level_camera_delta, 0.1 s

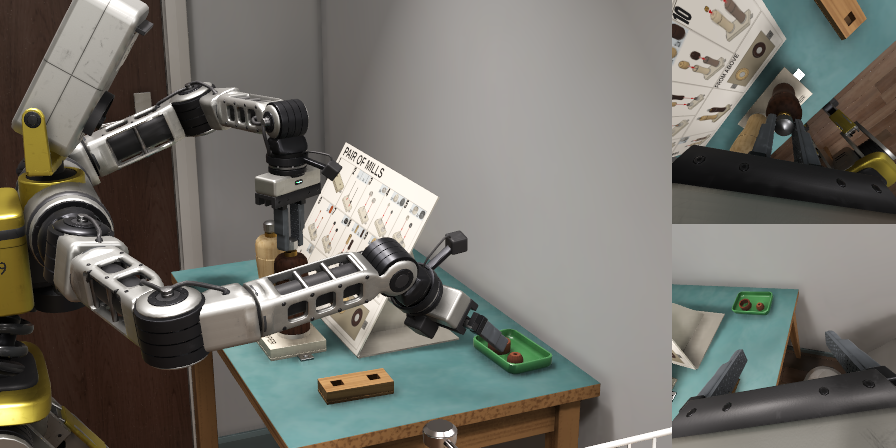R 171 620 1397, 55 66 51, 68 0 -73, 110. L -91 582 1694, 0 100 0, -66 -1 -76, 23. Base. Camera 773, -1 31 95, 100 2 0

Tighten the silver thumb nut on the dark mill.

R500500500500500500500 L501500500501554499490 B500500500
